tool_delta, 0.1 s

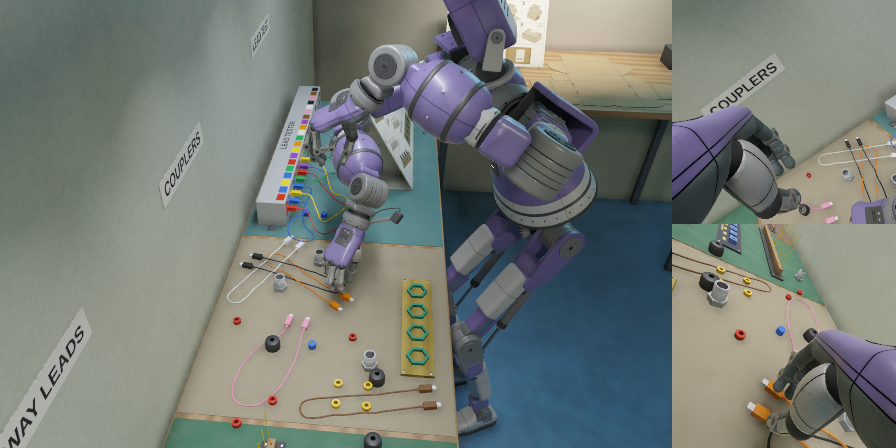R 15 915 979, -1 100 0, -60 -1 -80, 23, tips 15 28 125, 24 66 126, 6 66 126, -10 40 65. L -10 563 950, -1 100 0, 99 1 -12, 23, tips 15 -28 124, 24 -65 126, 6 -66 125, -10 -40 66. Base. Camera 966, 0 60 80, 100 1 0

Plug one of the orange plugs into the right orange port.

R499500501500500500500t500500500i500499500m500500500r500500499 L500500500500500500499t500500500i500501500m500500500r500500499 B500500500
